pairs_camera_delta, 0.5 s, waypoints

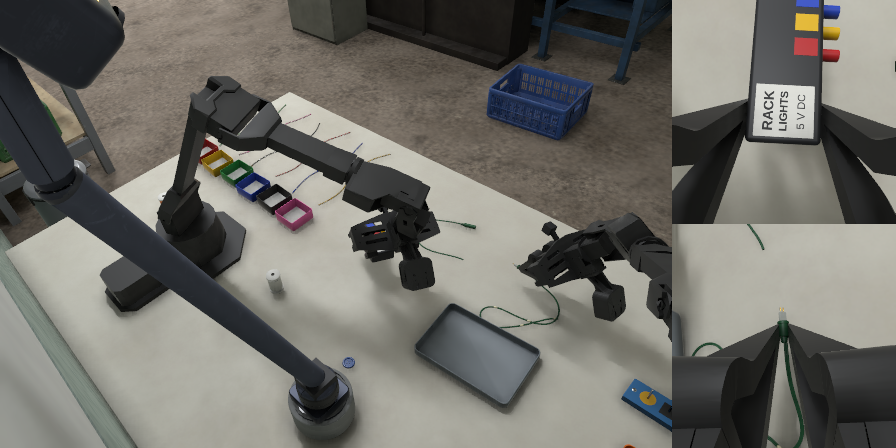R 335 79 937, -39 30 87, 79 -37 48, 6. L 81 50 972, -17 42 89, 95 -18 27, 43. Camera 789, -11 -72 -69

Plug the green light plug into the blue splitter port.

R: position x=-57 y=-7 z=-18 rotation rx=+8.8 ry=+1.1 rz=-12.1 grip=-6 | L: position x=+33 y=-8 z=-33 rotation rx=-8.3 ry=+26.3 rz=+26.1 grip=-10
